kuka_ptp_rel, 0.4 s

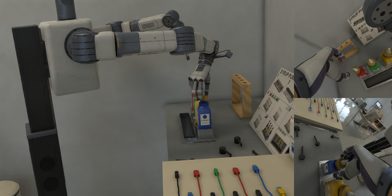R joints 88 8 -104 53 106 -113 -166, 564 -115 192, 0 1 -100, -86 -52 0, 46, tips 15 16 124, 24 77 125, 6 78 125, -10 40 66, -21 39 60. L joints 90 37 -82 86 72 -65 29, 667 134 323, 0 0 -100, -92 39 0, 49, tips 16 -15 124, 24 -79 125, 6 -79 126, -10 -41 66, -21 -39 60. Torso joints 732. Base. Camera -142 -1372 587, 32 91 -26, 93 -36 -9

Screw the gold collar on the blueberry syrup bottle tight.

R: PTP_REL {A1 -1.51, A2 1.62, A3 3.31, A4 -3.73, A5 5.65, A6 1.04, A7 13.47}
R: GRIP(17.8)
R: SET_thumb({thumb_x -0.1, thumb_y 10.7, thumb_z 0.1})
R: SET_index({index_x -0.8, index_y -9.0, index_z 0.1})
R: SET_middle({middle_x 0.0, middle_y -8.7, middle_z 0.1})
L: PTP_REL {A1 0.12, A2 -0.17, A3 0.02, A4 -0.18, A5 0.08, A6 -0.14, A7 -0.05}
L: GRIP(49.2)
SET_torso({t1 -1.3})
